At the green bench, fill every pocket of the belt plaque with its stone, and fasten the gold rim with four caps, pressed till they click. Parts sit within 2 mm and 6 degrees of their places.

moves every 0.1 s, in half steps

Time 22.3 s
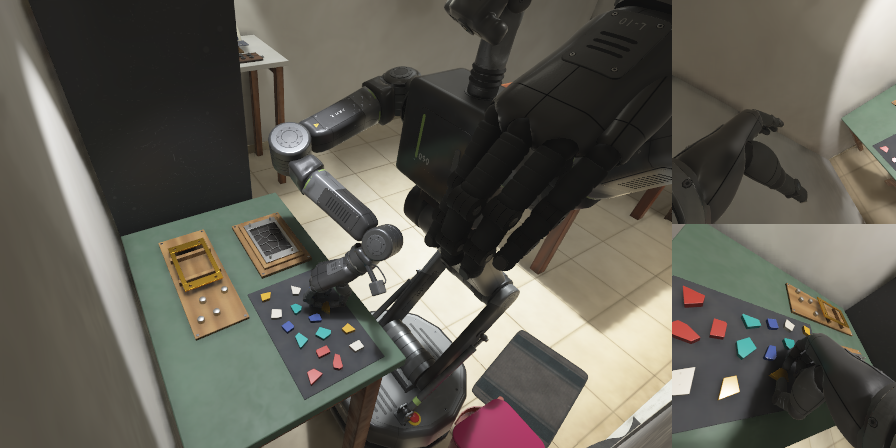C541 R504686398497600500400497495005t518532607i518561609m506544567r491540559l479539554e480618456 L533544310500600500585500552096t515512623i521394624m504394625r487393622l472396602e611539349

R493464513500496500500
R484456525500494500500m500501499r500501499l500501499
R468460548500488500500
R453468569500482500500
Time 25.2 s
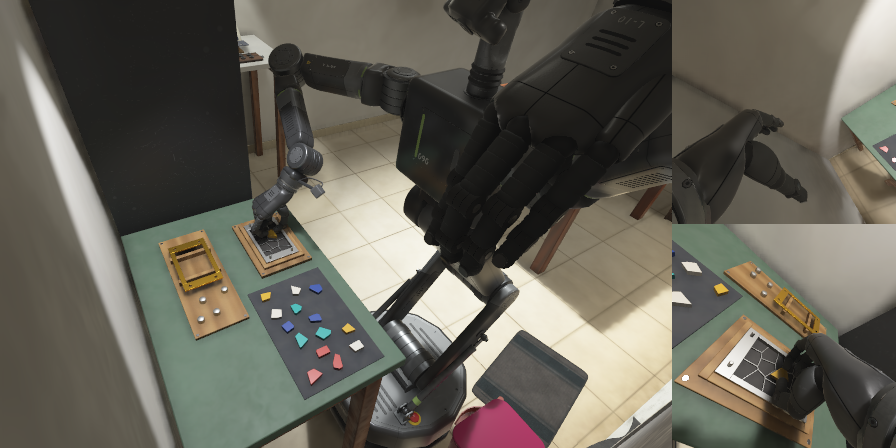C541 R466682453497600499415497447006t518531607i518561609m506544564r490542558l478541552e472601537 L532543311500600500585500552096t515512623i521394624m504394625r487393622l472396602e611539349

R500504502
R502506500
R502508500
R500510500
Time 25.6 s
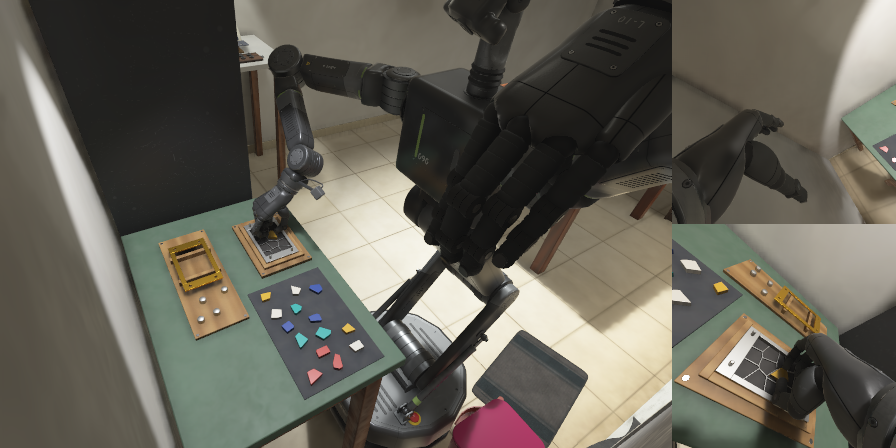C541 R466683453497600499415497448006t518532607i518561609m506544564r490542558l478541552e472602537 L533543311500600500585500552096t515512623i521394624m504394625r487393622l472396602e611539349

R500510502
R500508502
R500506500
hold
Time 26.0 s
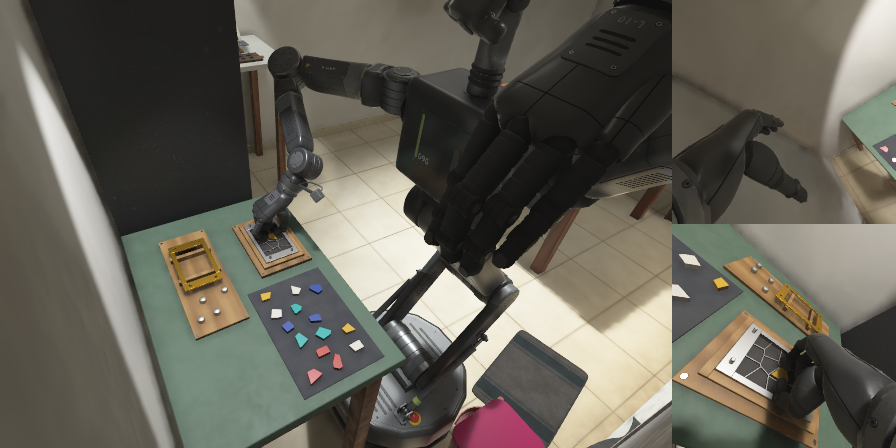C541 R466685453497600499415497448006t518532607i518561609m506544564r490542558l478541552e472603536 L533543311500600500585500552096t515512623i521394624m504394625r487393622l472396602e611539349

R502500500
hold
hold
Rt500501499i500498498
Rt500500501i500499500
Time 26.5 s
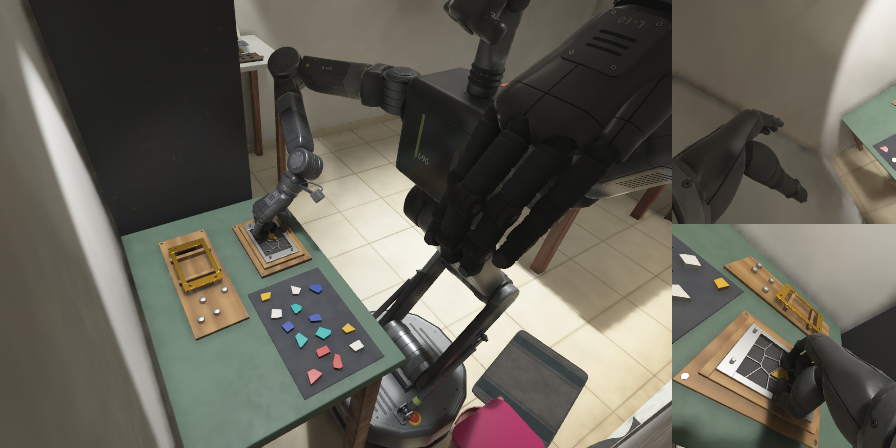C541 R466685453497600499415497448006t518532607i518561608m506544564r490542558l478541552e472603536 L533543311500600500585500552096t515512623i521394624m504394625r487393622l472396602e611539349

Rt500499500i500501500
Rt500498500i500502500
Rt500497500i500503500
Rt500498500
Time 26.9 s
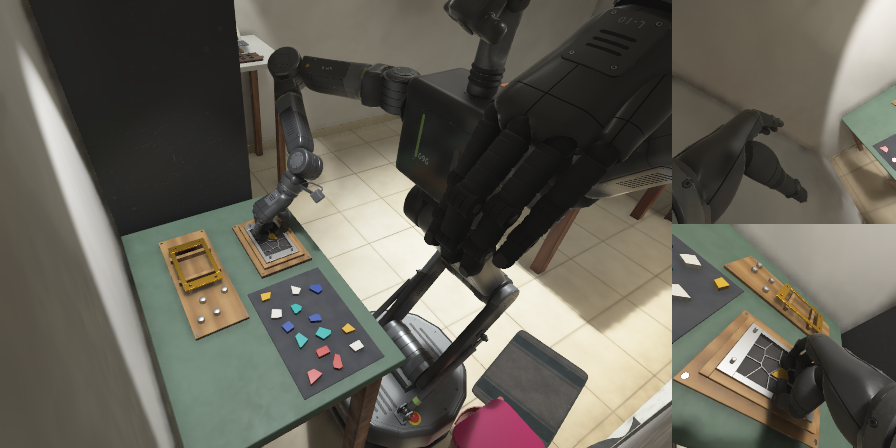C541 R466685453497600499415497448009t518530606i518563608m506544564r490542558l478541552e472603536 L533543311500600500585500552096t515512623i521394624m504394625r487393622l472396602e611539349

R500494500t500498500
R500488500
R501478494i500501500m500500502r500499502l500500501
R504472482500498500500t500501500m500499505r500498503l501498503
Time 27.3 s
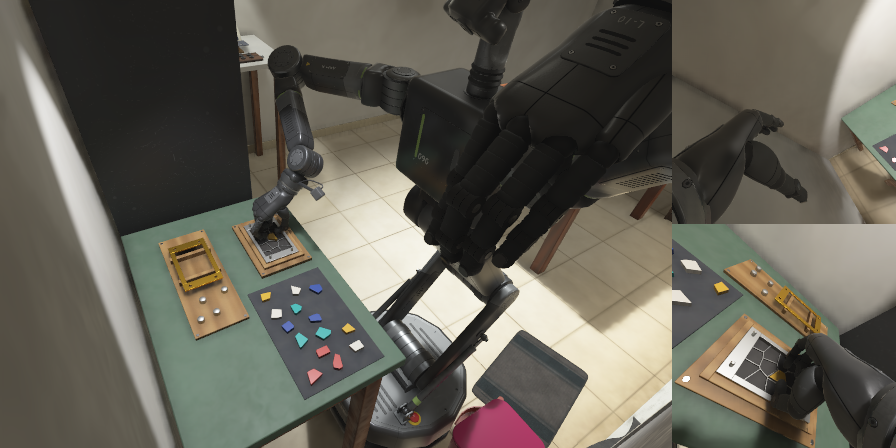C541 R466682452497600498415497447011t518528606i518564608m506544565r490541558l478541553e472602536 L533543311500600500585500552096t515512623i521394624m504394625r487393622l472396602e611539349

R512470458500496500500t499498500i499503499m500500506r500497504l501497503
R519474428500494500500m500500506r500499505l500499505
R523482401500492500500t499498500m500500505r500500504e465496395
R527492387500492500500r500501503e468496375
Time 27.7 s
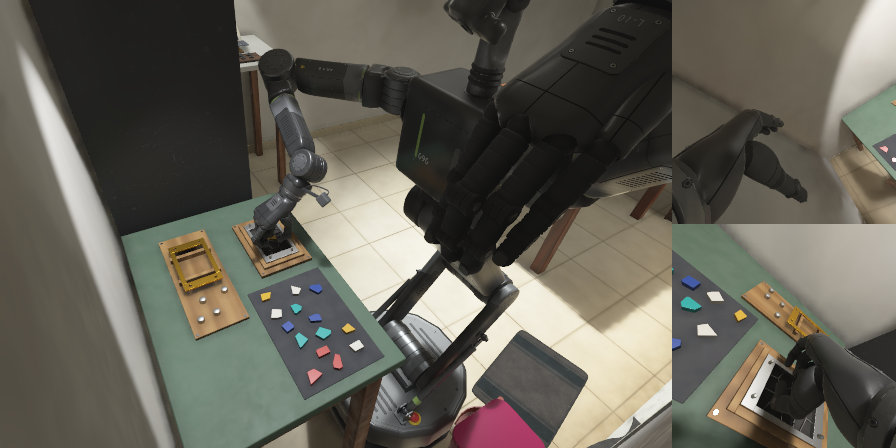C541 R470678436497600499418497443013t517527606i517567608m506544573r490540564l478539558e467600523 L533543311500600500585500552096t515512623i521394624m504394625r487393622l472396602e611539349

R529498384500490500500r500500502l501500502
R532498380500490500500m500500501r500500502
R532500382500490500500
R531498384498490500500
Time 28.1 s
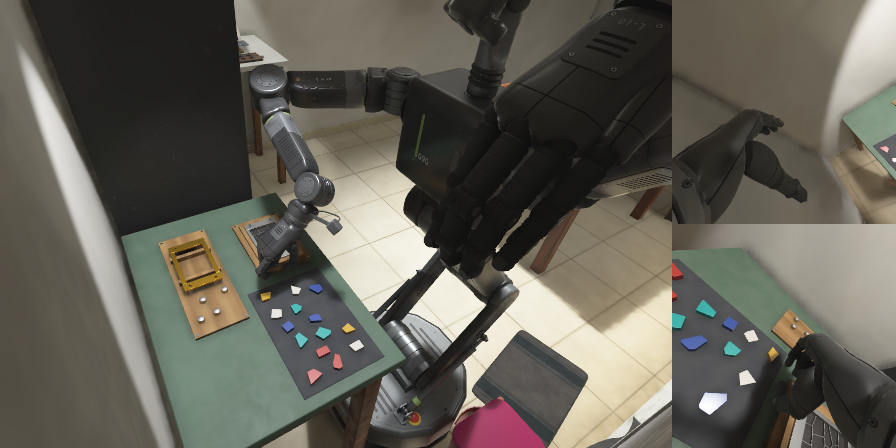C541 R476678411497600499422497438013t517527606i517567608m506544574r490540566l479539559e464601497 L532544310500600500585500552096t515512623i521394624m504394625r487393622l472396602e611539349

R531500384498490500500
R531506386498490500500
R528514400498492500500
R520520423500492500500
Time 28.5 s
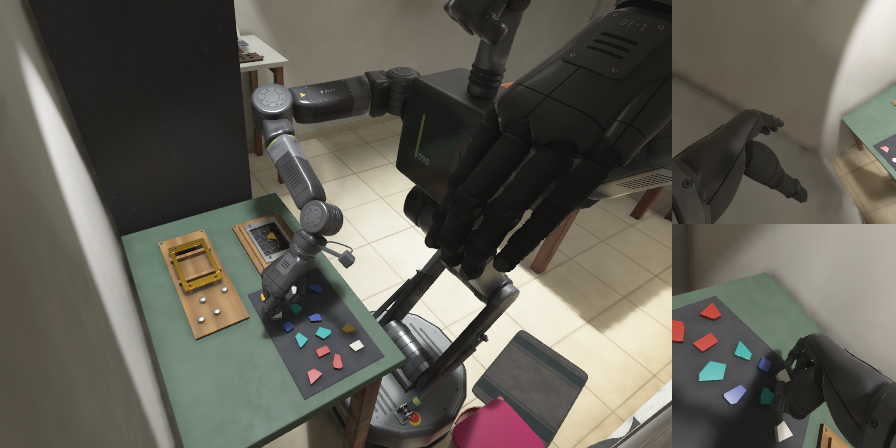C541 R483681389498600499426498433013t517527606i517567608m506544574r490540566l479539559e468605475 L533544310500600500585500552096t515512623i521394624m504394625r487393622l472396602e611539349

R513520452
R505516479498498501500
R503512497
hold
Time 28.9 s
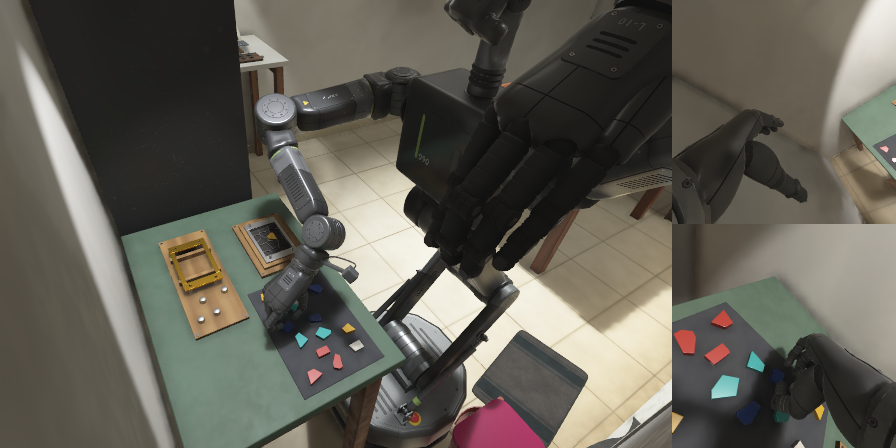C541 R484684384498600498427497432013t517527606i517567608m506544574r490540566l479539559e471608469 L532543310500600500585500552096t515512623i521394624m504394625r487393622l472396602e611539349

hold
hold
hold
R500498502
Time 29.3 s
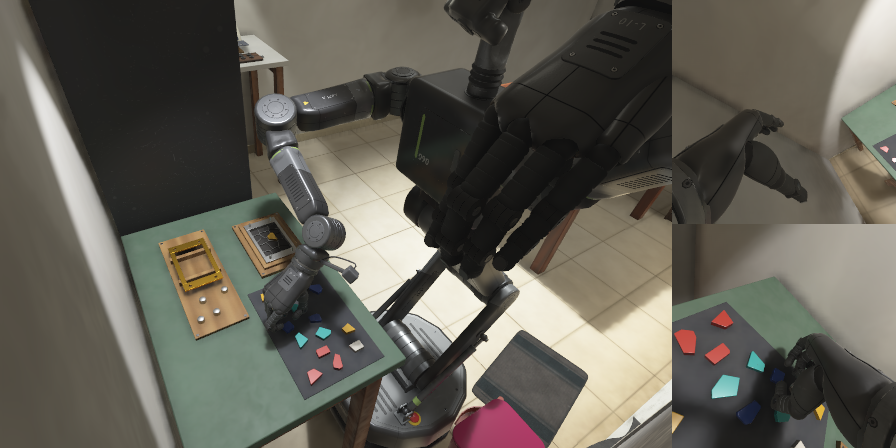C541 R484684384498600498427497432013t517527606i517567608m506544574r490540566l479539559e471608469 L532544310500600500585500552096t515512623i521394624m504394625r487393622l472396602e611539349

R500502502500498500500
R499508504500496500500
R499512504500496500500
R499512504
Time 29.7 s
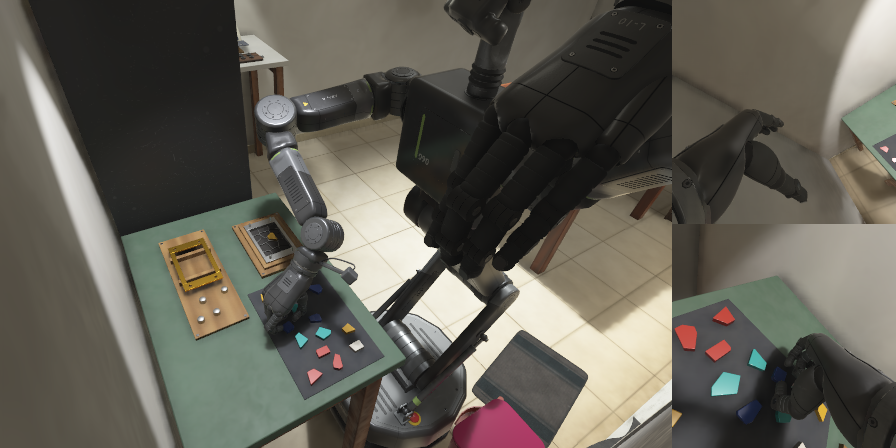C541 R483686384498600498428497430013t517527606i517567608m506544574r490540566l479539559e471609470 L532544310500600500585500552096t515512623i521394624m504394625r487393622l472396602e611539349

R500510502
hold
hold
R501498502
Rt500505500i500495500
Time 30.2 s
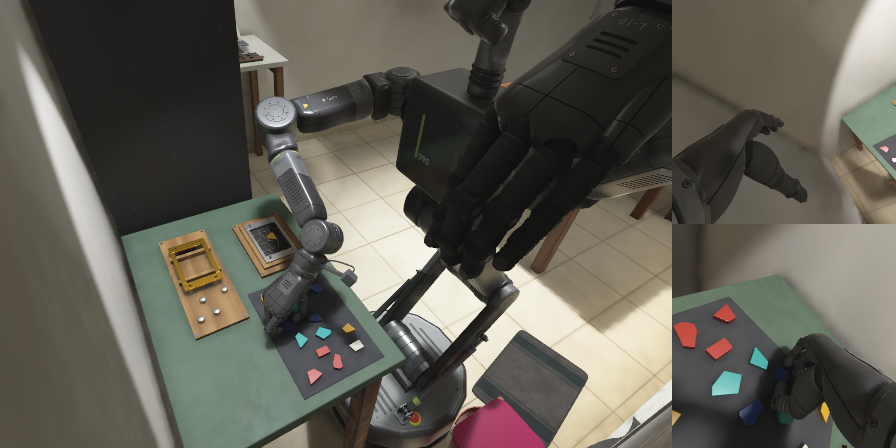C541 R483687384498600498428497430013t517527606i517567608m506544574r490540566l479539559e471610469 L532544310500600500585500552096t515512623i521394624m504394625r487393622l472396602e611539349

hold
hold
Ri501495500
Rt500498500i500499500
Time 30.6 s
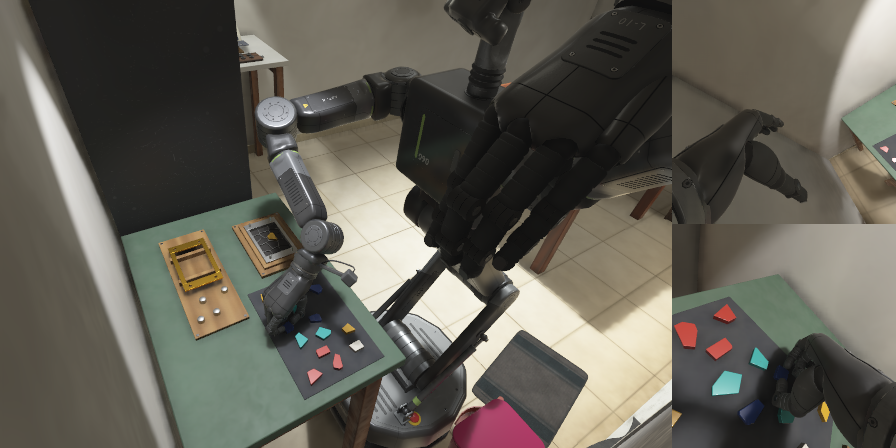C541 R483687384498600498428497430007t517531607i518563608m506544574r490540566l479539559e471610469 L532543310500600500585500552096t515512623i521394624m504394625r487393622l472396602e611539349

Rt501500498i501497498m500500499r500500498l500500499
Rt501502498i501497498m500500497r500500497l500500497
Rt501504498i501495498
Rm500500497r500500497
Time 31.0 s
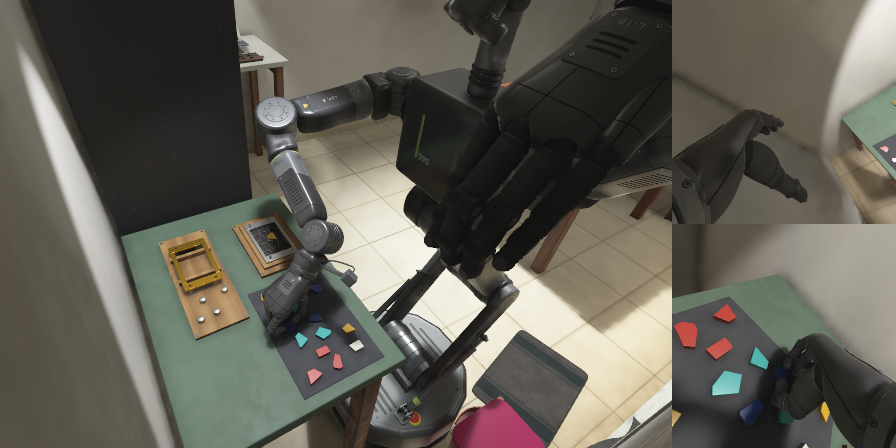C541 R484687384498600498428497430007t518530606i518562608m506544571r490540563l479539557e471610469 L532544310500600500585500552096t515512623i521394624m504394625r487393622l472396602e611539349

Rm500500497r500500497l501501498
Rt499503499m500500497l501501498
Rm500500497r500500497l500501498
hold
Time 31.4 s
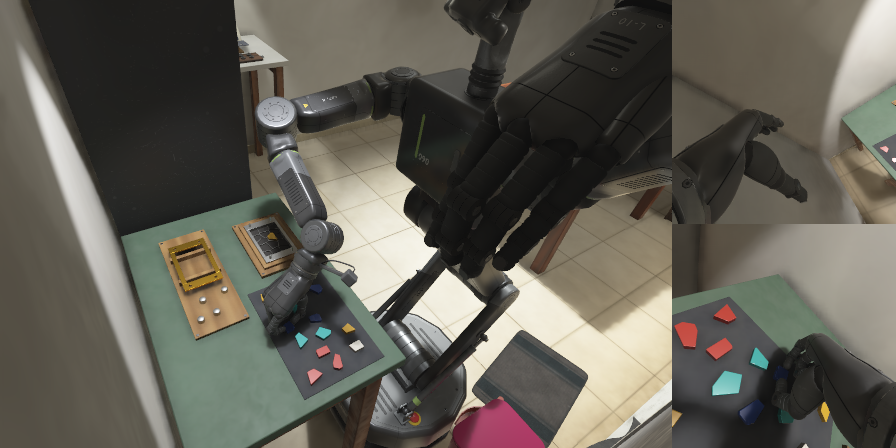C541 R484687384498600498428497430007t518530607i518562608m506544568r490540560l479540555e471610469 L532543310500600500585500552096t515512623i521394624m504394625r487393622l472396602e611539349

Rm500500497r500501498l500500498
hold
R499500504
Rt500503498m500501499r499501499l500501499
hold
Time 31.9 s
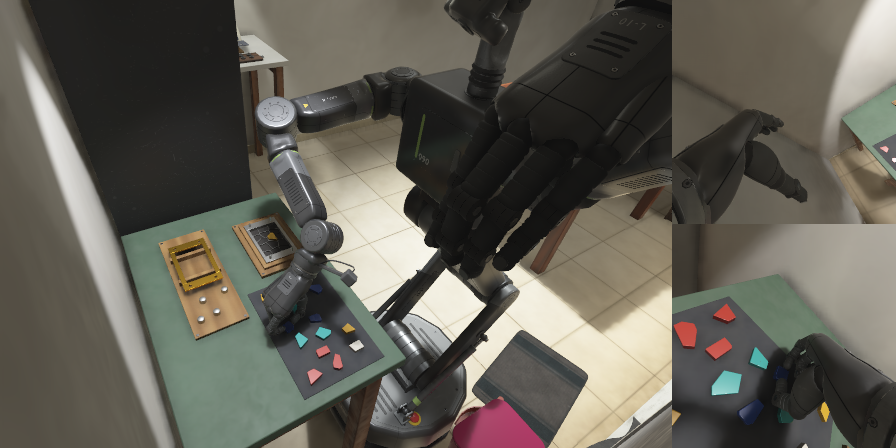C541 R483687384498600498428497430007t518531607i518562608m506544565r490541558l479540553e471610469 L533543310500600500585500552096t515512623i521394624m504394625r487393622l472396602e611539349

R501498504
hold
hold
R500488502
R499476504
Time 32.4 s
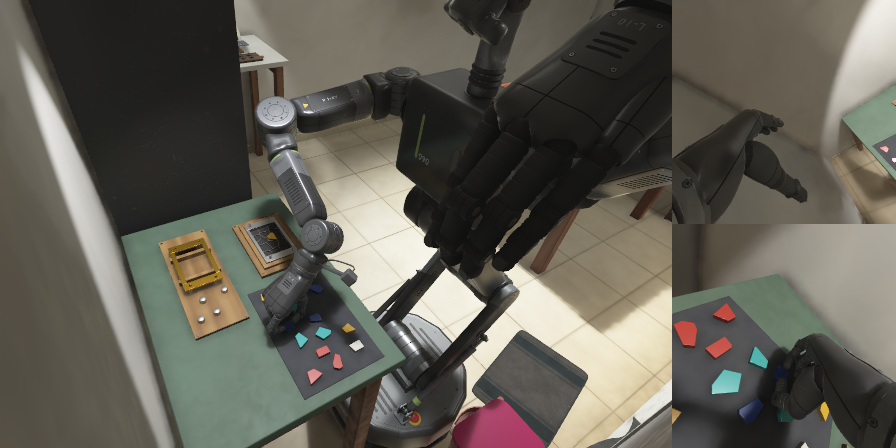C541 R483687384498600498428497430008t518531607i518562608m506545565r490541558l478541552e471609470 L532544310500600500585500552096t515512623i521394624m504394625r487393622l472396602e611539349

R497462514
R491456529
R479458555500504500500
R469468579500508500500
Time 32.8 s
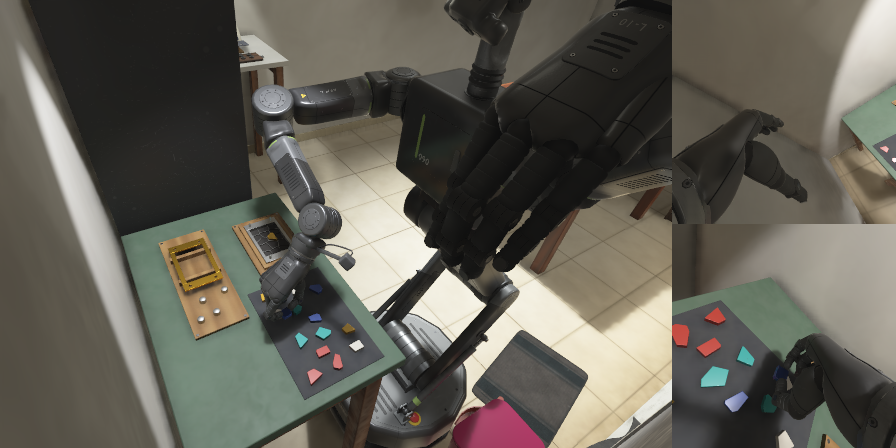C541 R481679390498600498428497431008t518531607i518562608m506545565r490541558l478541552e468604476 L533544310500600500585500552096t515512623i521394624m504394625r487393622l472396602e611539349

R463482598500508500500
R458492607500508500500
R458498609500508500500e488484604
R458500609500510500500
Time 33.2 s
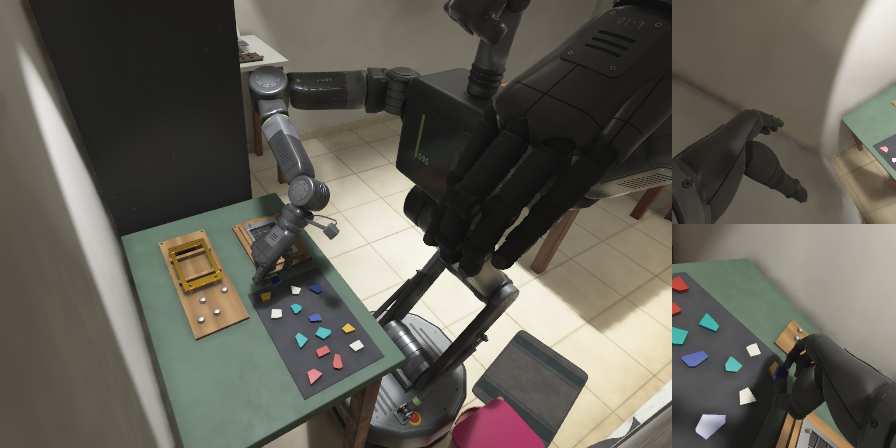C541 R474677408497600498424497435008t518531607i518562608m506545565r490541558l478541552e464601496 L532543310500600500585500552096t515512623i521394624m504394625r487393622l472396602e611539349

R458498609500510500500
R458498609500508500500
R458498609500508500500
R460500608500510498500
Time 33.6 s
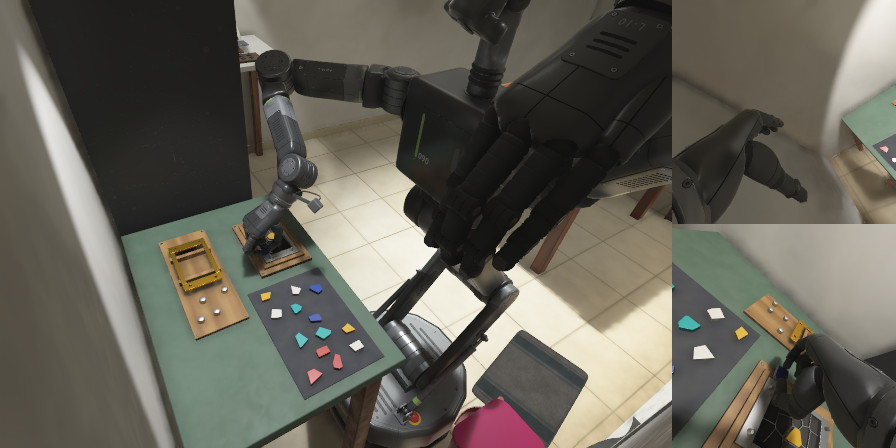C541 R464677432497600498420496440008t518531607i518562608m506545565r490541558l478541552e466599520 L532544310500600500585500552096t515512623i521394624m504394625r487393622l472396602e611539349

R458504609502510500500
R460508601502508500500e539494597
R468514585500506500500e536498572
R475518562500506500500
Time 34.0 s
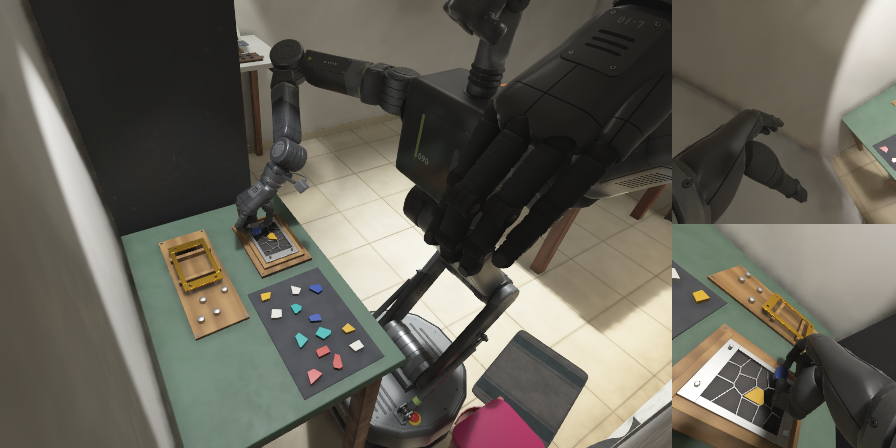C541 R456679453497600498416497445008t518531607i518562608m506545565r490541558l478541552e474598540 L532543311500600500585500552096t515512623i521394624m504394625r487393622l472396602e611539349

R485516536
R494514515
R500506502
hold
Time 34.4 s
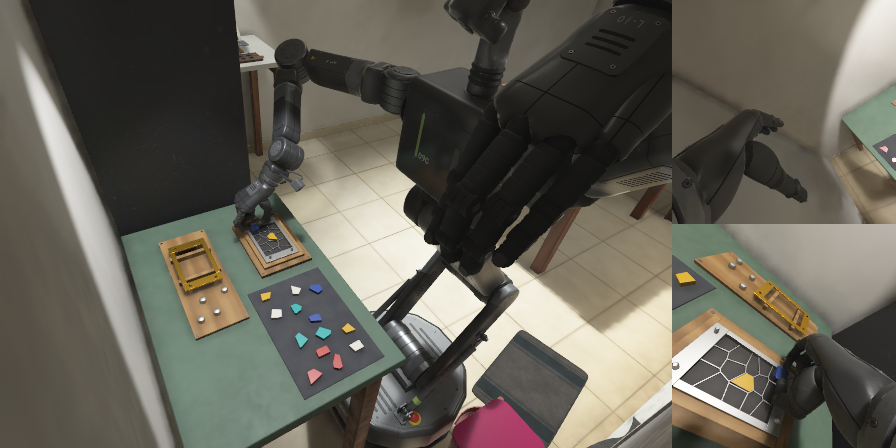C541 R454682458497600498415497447008t518531607i518562608m506545565r490541558l478541552e476599543 L533543311500600500585500552096t515512623i521394624m504394625r487393622l472396602e611539349

hold
hold
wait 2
R500498498
hold
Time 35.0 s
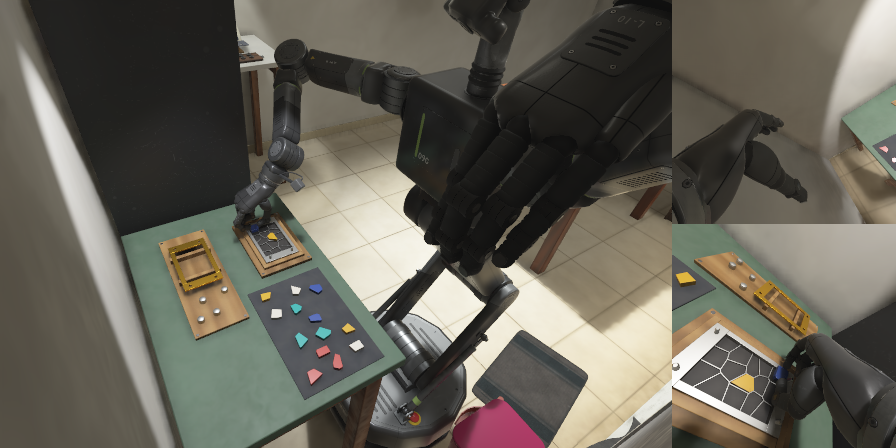C541 R454682458497600498415497447008t518531607i518562608m506545565r490541558l478541552e476599543 L532543311500600500585500552096t515512623i521394624m504394625r487393622l472396602e611539349

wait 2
R502500500
hold
R500504498
R500506498
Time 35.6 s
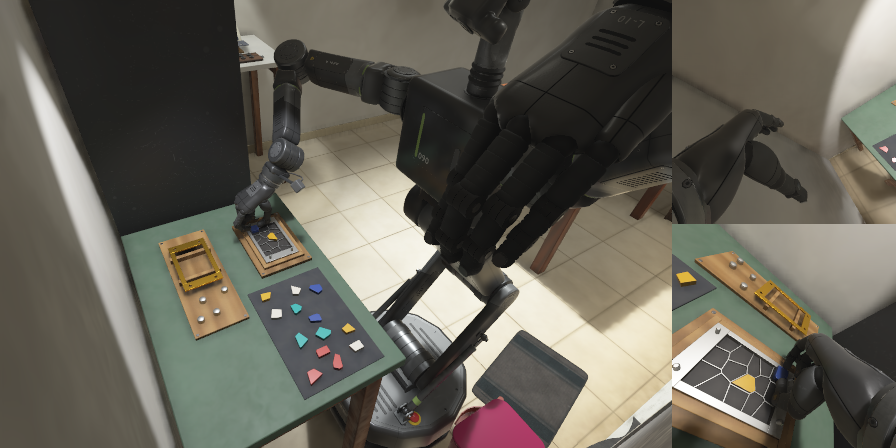C541 R454682457497600498415497447008t518531607i518562608m506545565r490541558l478541552e476600543 L533543311500600500585500552096t515512623i521394624m504394625r487393622l472396602e611539349

R500508500
R500508502e502514500
R500508502e503512507
Re503512505
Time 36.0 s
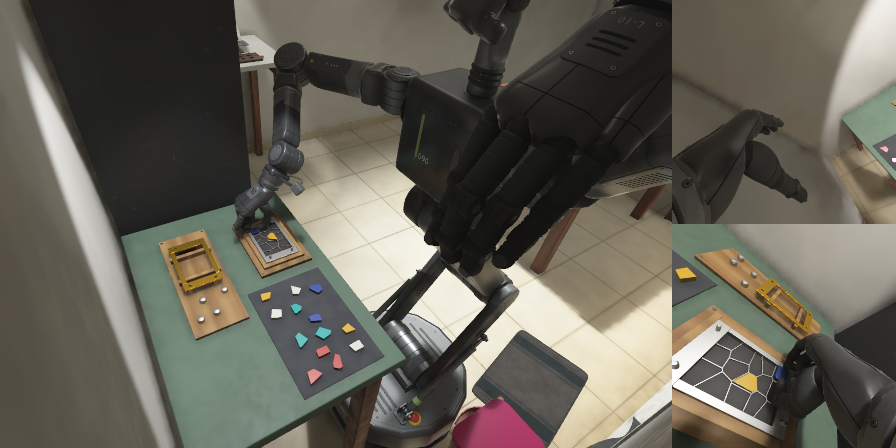C541 R454684457497600498416497447008t518531607i518562608m506545565r490541558l478541552e476602543 L532543311500600500585500552096t515512623i521394624m504394625r487393622l472396602e611539349

R502500500
hold
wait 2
R500500500t499501499i500497499
Rt499500500i500499500
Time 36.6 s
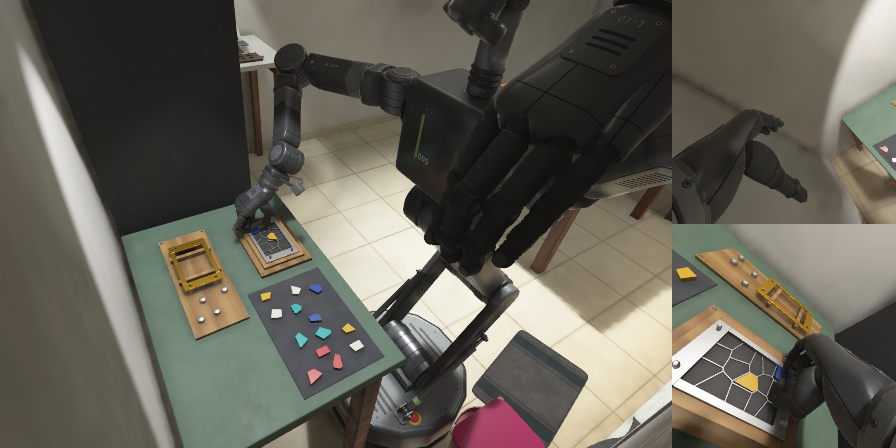C541 R454684457497600498415497447008t518530607i518562608m506545565r490541558l478541552e476602543 L532543311500600500585500552096t515512623i521394624m504394625r487393622l472396602e611539349

Rt500499500i500501500
Rt500498500i500502500
Ri500503500
hold
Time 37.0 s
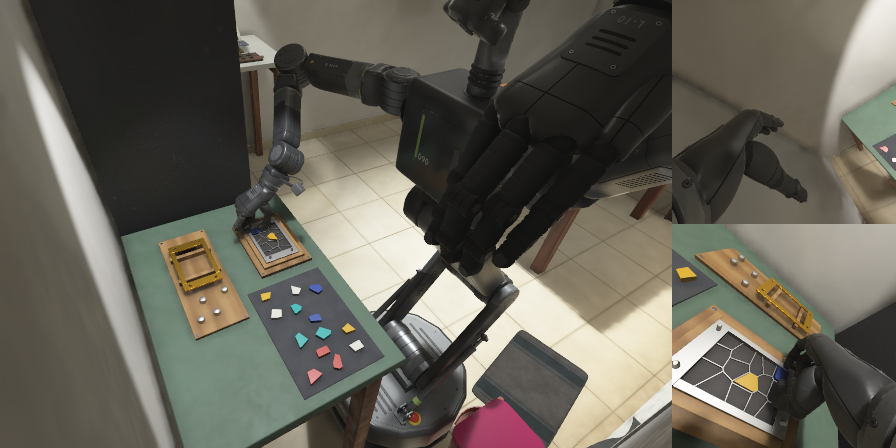C541 R454684457497600498415497447010t518529607i518563608m506545565r490541558l478541552e476603543 L532543311500600500585500552096t515512623i521394624m504394625r487393622l472396602e611540349

R500494500
R500488500
R505480495m500499502r500500502l500500502
R513474487500498500500m500499505r500500503l500500503
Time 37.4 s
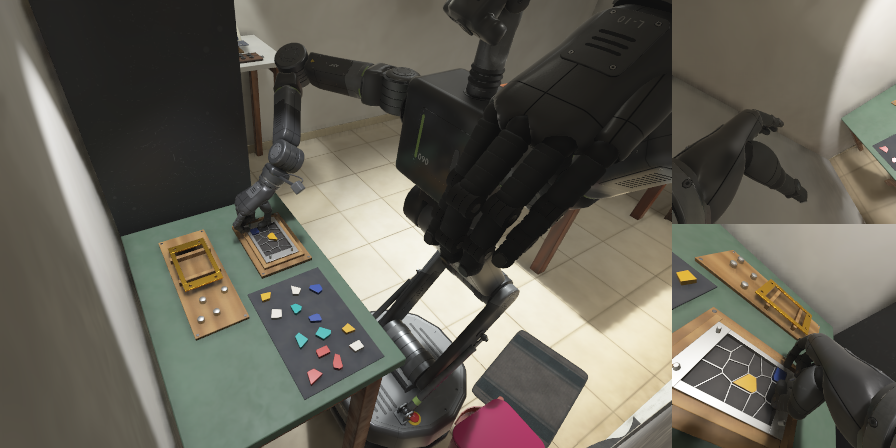C541 R454682457497600498415497447011t518528607i518565608m506544565r490541558l478541553e476602543 L532543311500600500585500552096t515512623i521394624m504394625r487393622l472396602e611540349

R528474468500496500500t500499500i499502500m500499507r500500504l500499503
R549478442500494500500m500500506r500500504l500500503
R565484423500494500500m500500505l500500502
R574492411500492500500r500500502l500500502
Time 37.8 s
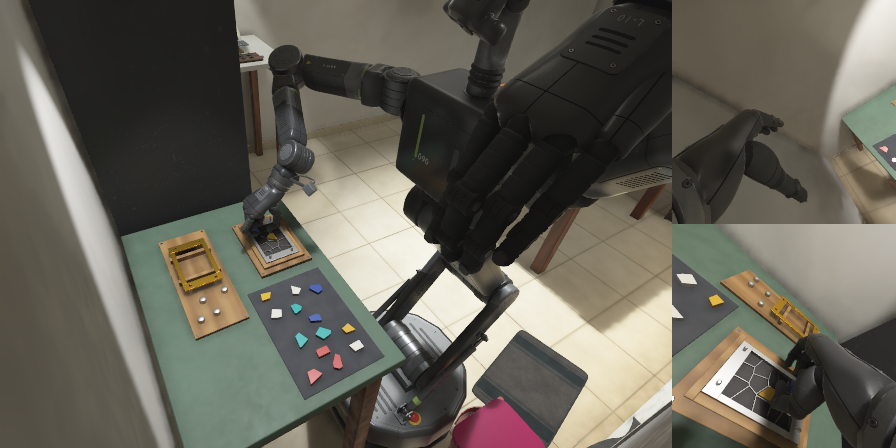C541 R463678447497600498417497444012t518527607i517567608m506543572r490541563l478541557e471602534 L533543311500600500585500552096t515512623i521394624m504394625r487393622l472396602e611540349

R577498407500492500500r500500502e462508384
R580498406500492500500e470514376
R579498408500492500500l501500501e480518374
R579500408500492500500r500499501e489518374
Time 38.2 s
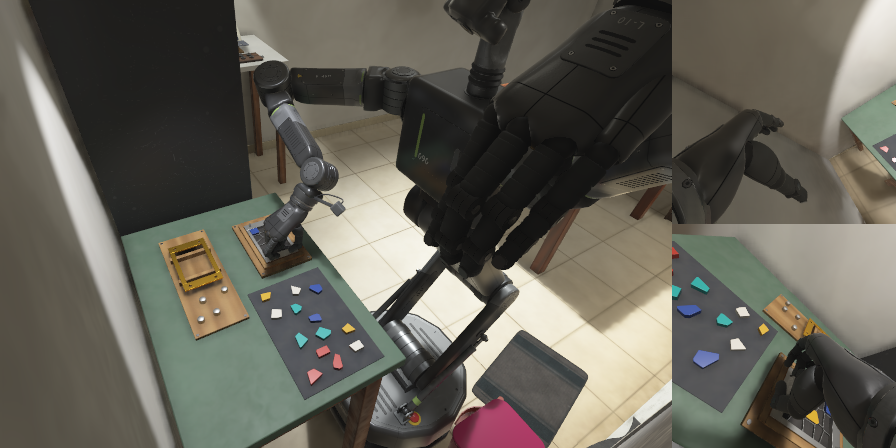C541 R479678427497600498421497439013t518527607i517567608m506543574r490541565l478540558e465605510 L532543310500600500585500552096t515512623i521394624m504394625r487393622l472396602e611539349

R579498408500492500500e499518374
R579498410500492500500r500499501l500499501
R581498408500492500500
R581498410500492500500
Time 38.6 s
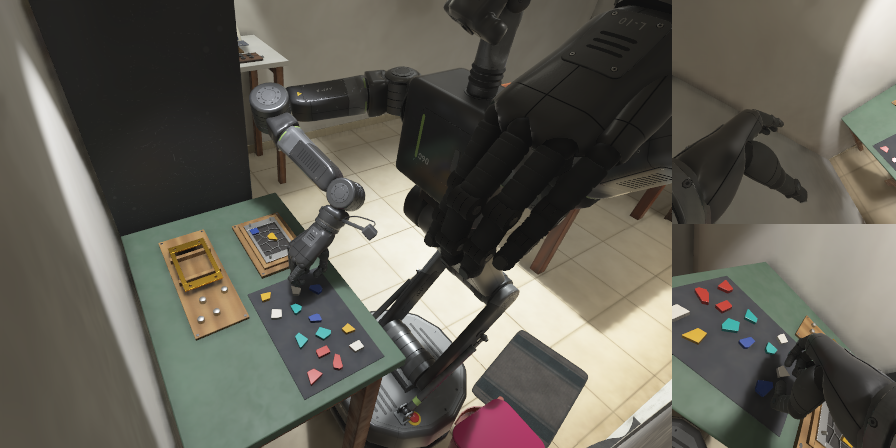C541 R494678410497600499424497435013t518527607i517567608m506543574r490540566l478540559e467609483 L532543310500600500585500552096t515512623i521394624m504394625r487393622l472396602e611539349

R578500412498492500500
R576506413498490500500
R568514421498492500500
R553520439500494500500
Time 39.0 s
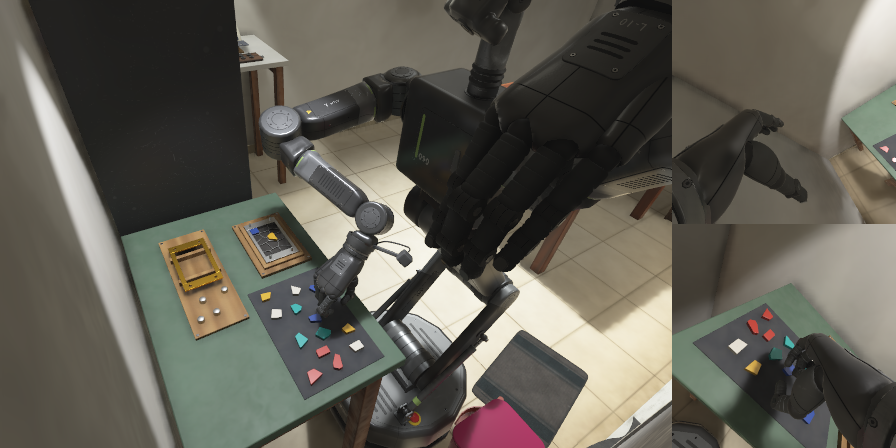C541 R512680389498600498428497430013t518527607i517567608m506543574r490540566l478539559e475613462 L533544310500600500585500552096t515512623i521394624m504394625r487393622l472396602e611539349

R536522461
R519518482498498500500
R505510497
hold
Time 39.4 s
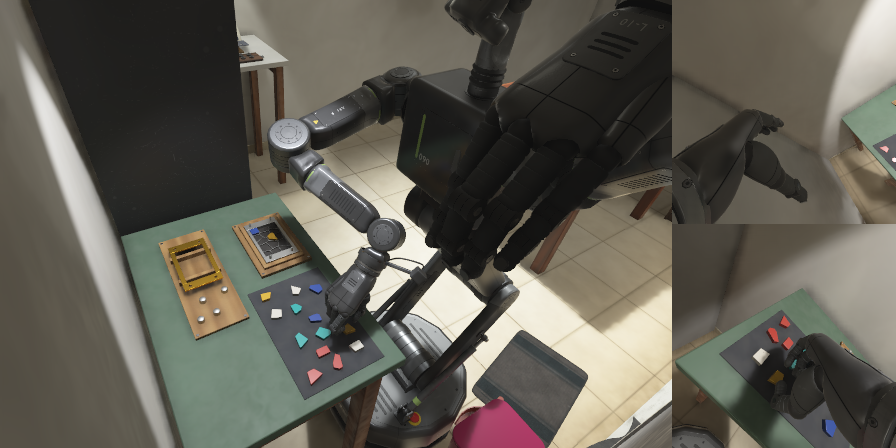C541 R516683383498600498429497429013t518527607i517567608m506543574r490540566l478539559e479616456 L533544310500600500585500552096t515512623i521394624m504394625r487393622l472396602e611539349

R499500504
hold
hold
hold
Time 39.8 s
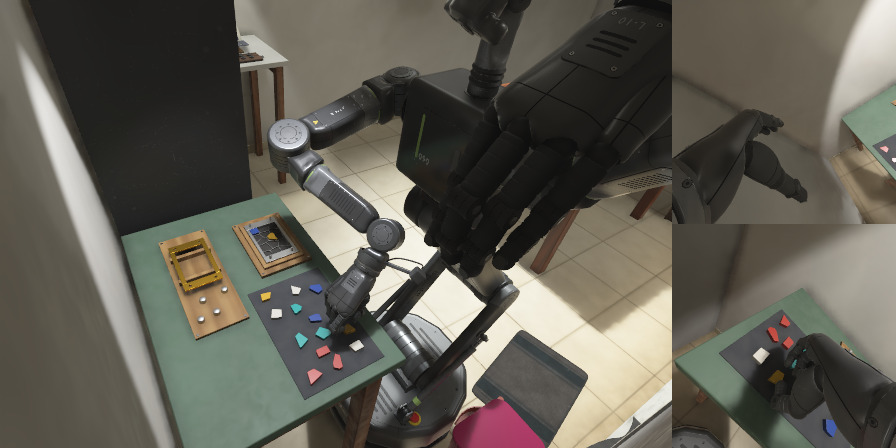C541 R516684383498600498429497429013t518527607i517567608m506543574r490540566l478539559e479616456 L533543310500600500585500552096t515512623i521394624m504394625r487393622l472396602e611539349

hold
R499498504
hold
hold
hold
